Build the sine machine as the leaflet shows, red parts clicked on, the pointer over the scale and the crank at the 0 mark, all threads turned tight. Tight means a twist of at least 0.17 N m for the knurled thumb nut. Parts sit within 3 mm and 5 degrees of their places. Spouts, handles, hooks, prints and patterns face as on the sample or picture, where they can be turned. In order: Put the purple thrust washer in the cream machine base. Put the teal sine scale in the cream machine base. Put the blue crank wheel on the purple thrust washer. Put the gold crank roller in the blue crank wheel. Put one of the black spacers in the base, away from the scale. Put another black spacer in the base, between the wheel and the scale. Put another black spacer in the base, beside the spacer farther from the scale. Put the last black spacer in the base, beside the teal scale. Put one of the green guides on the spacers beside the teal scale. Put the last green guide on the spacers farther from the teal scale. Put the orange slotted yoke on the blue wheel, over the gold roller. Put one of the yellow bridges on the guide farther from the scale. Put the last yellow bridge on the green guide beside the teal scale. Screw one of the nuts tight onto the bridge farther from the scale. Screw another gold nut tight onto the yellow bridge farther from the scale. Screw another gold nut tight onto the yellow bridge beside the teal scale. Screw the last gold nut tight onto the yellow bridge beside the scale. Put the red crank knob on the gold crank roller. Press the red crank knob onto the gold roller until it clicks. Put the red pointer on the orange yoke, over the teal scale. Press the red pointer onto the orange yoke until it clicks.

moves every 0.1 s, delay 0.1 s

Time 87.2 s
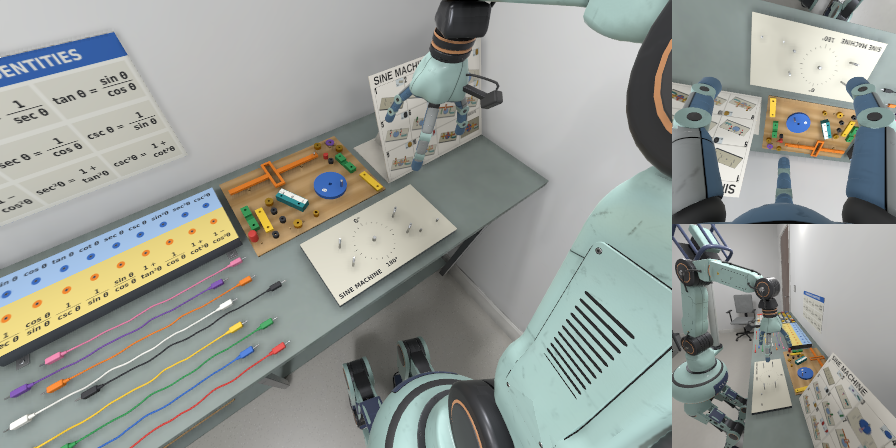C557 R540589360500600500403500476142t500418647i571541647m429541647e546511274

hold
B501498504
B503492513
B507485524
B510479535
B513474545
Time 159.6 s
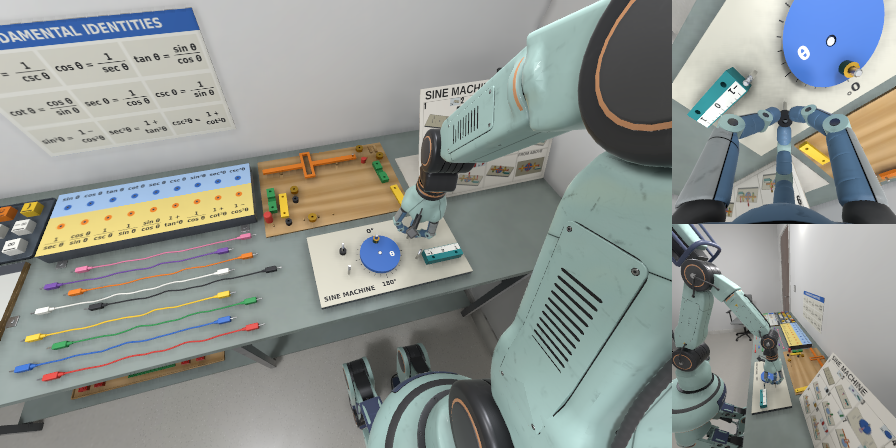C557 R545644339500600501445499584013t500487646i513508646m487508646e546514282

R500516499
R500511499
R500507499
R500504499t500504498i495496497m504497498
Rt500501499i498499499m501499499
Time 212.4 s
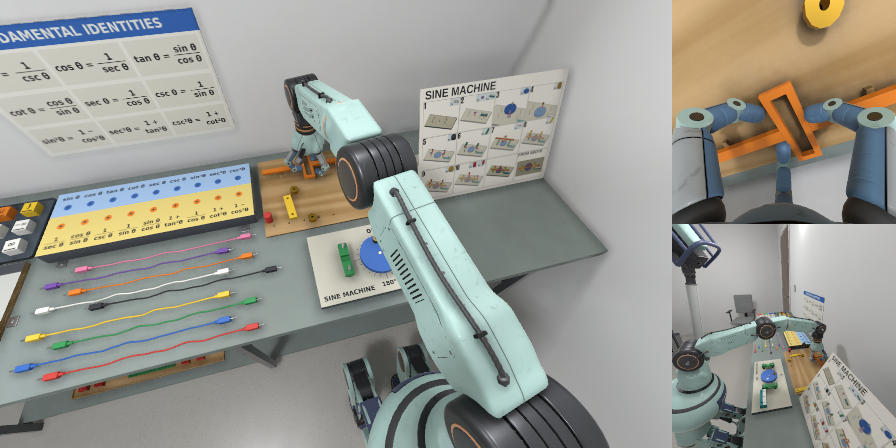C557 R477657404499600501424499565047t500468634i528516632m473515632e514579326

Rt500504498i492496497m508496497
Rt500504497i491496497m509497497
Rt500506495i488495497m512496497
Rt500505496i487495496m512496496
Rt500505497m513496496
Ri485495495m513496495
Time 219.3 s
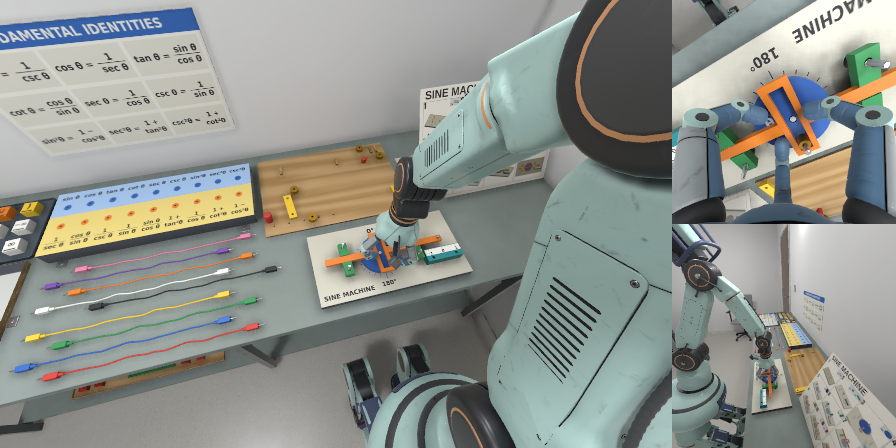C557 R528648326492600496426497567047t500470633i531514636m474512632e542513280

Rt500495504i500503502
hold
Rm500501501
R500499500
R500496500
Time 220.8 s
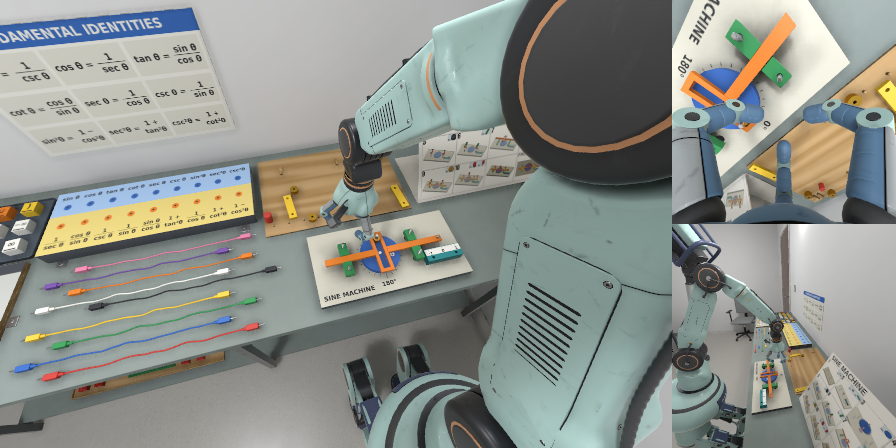C557 R502638342496600497460501592047t500468633i527515633m473516633e532519287

R447502533500522499500t500501499i498499499m502499499
R449502532501523499500i502501500m499501500
R452503529501522498500
R458504525501520499500
R465506522501517499500
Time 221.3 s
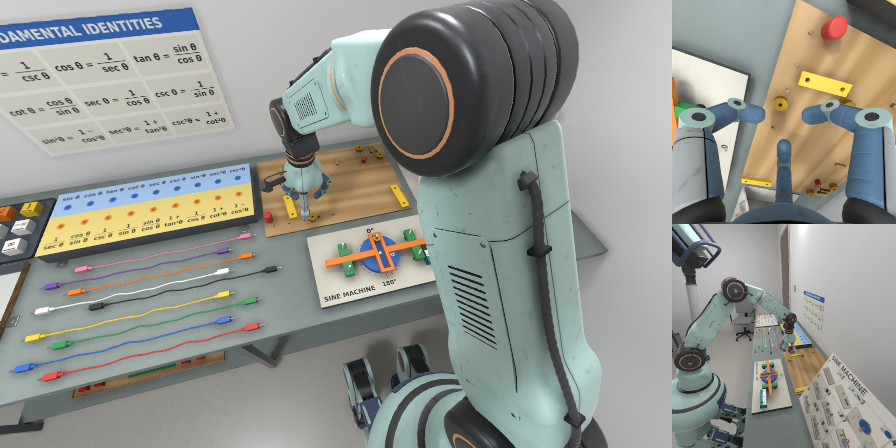C557 R476639357499600498497502600045t500469633i526515632m474515632e519530298

R474509516501513500500
R483512511501509500500
R490512507501505500500
R495511504501503500500
R498509501
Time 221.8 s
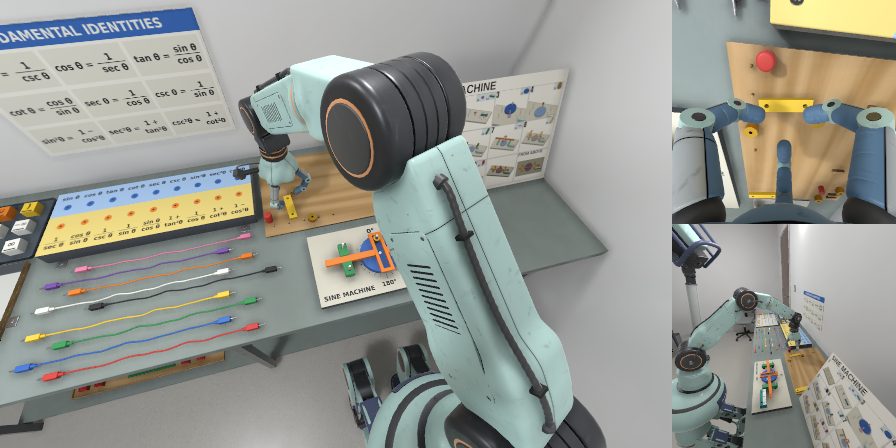C557 R463645365501600499519501598046t500469633i527516632m474515632e511542304

R500506500
R500503500
hold
hold
hold
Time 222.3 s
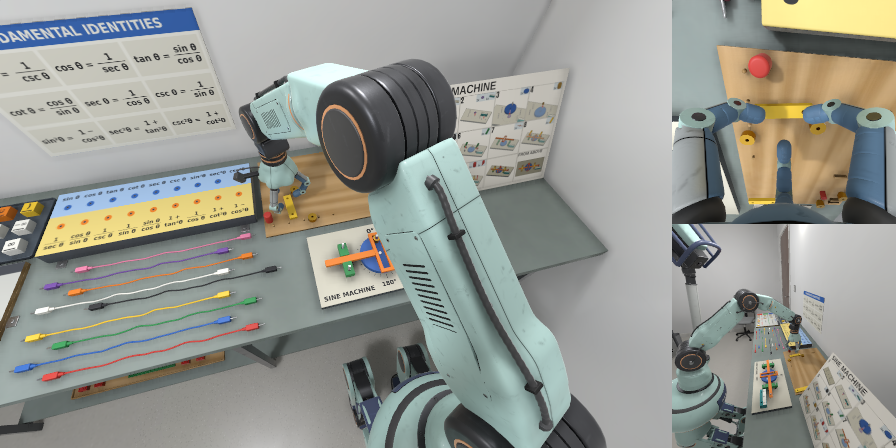C557 R463648366500600500520500598046t500469633i527516632m474516632e510543305

R502506500500499501500
R502512500
R502516500
R501518499
R500517500
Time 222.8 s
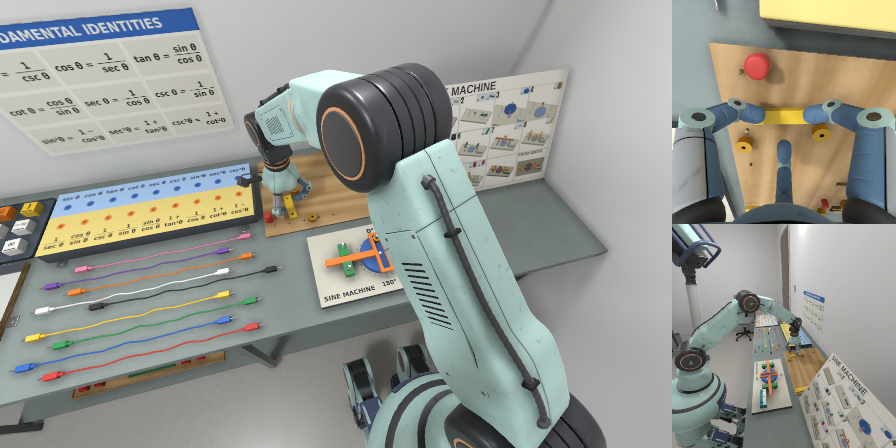C557 R464653366500600500519500598046t500469633i527516632m474516632e510544306

R499513500
R500509500
R500506500
hold
hold
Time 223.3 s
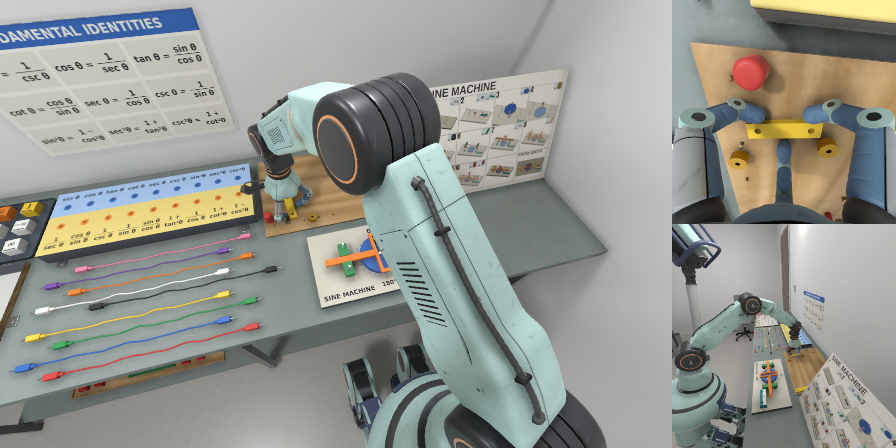C557 R463659365500600500519500598046t500469633i527516632m474516632e508548308

Rt500503500i496498500m504498500
hold
Rt500503500m504497500
Rt500505500i496498500m504497500
Rt500505500i496498500m504497500
Rm504498500
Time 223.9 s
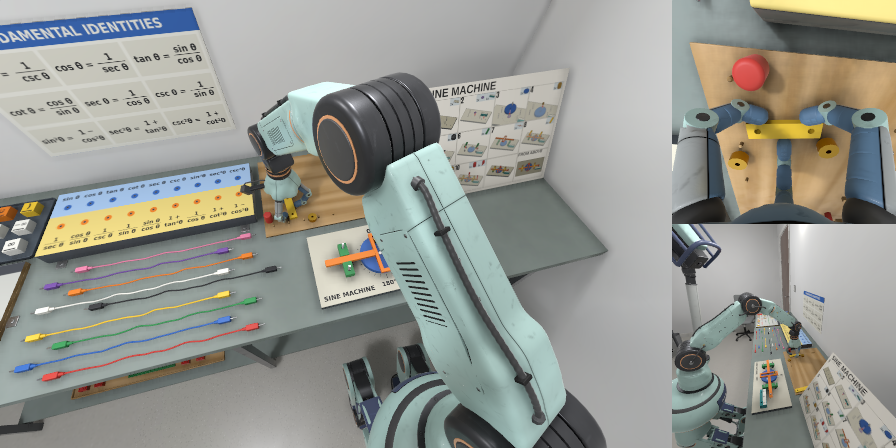C557 R463659366500600500519500598035t500474633i522513632m478512632e508548308

Rt500503500i496498500m502499500
Rt500503500i496498500m499500500
Rt500504500i496498500
Rt500504500i496497500
Rt500504500i496497500
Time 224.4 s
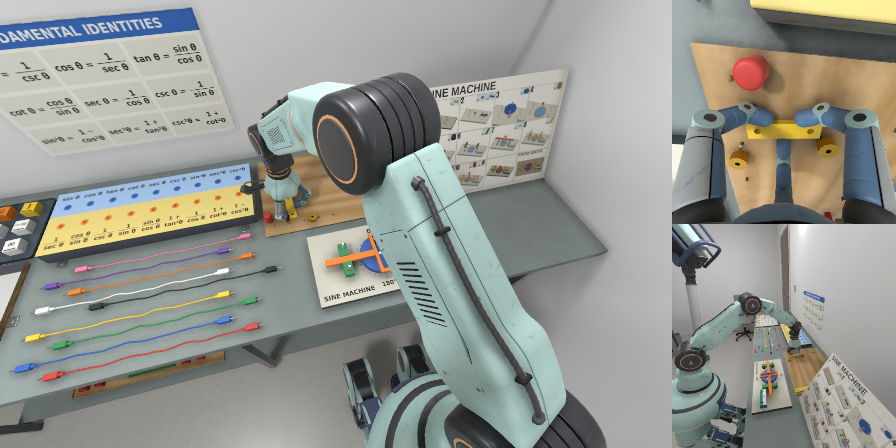C557 R463658366500600500519500598029t500479633i518511633m478512633e508547308

Rt500504500i495497500
Rt500504500i495498500
Rt500504499i495498499
Rt500504499i495498499m501500499
Rt500499499i494498499
Ri495498499
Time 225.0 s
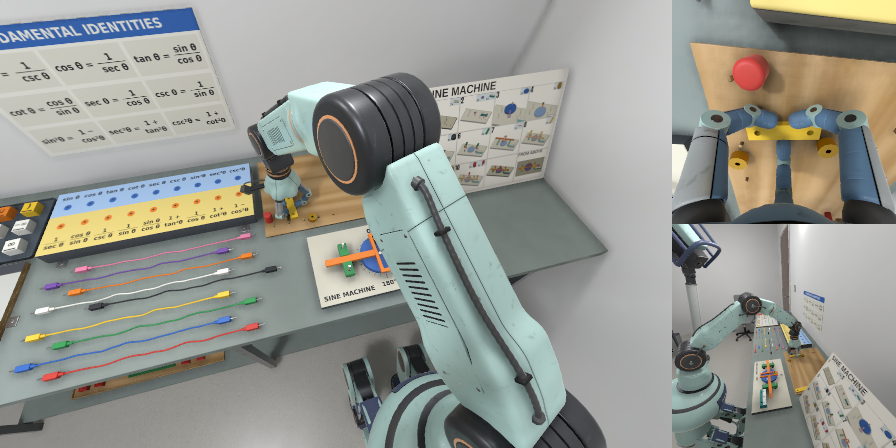C557 R463658366500600500519500598022t500484633i513507633m476513633e508547308

Ri495498500m501500500
Ri494497499
hold
Ri493497498
Ri497500498m503500499
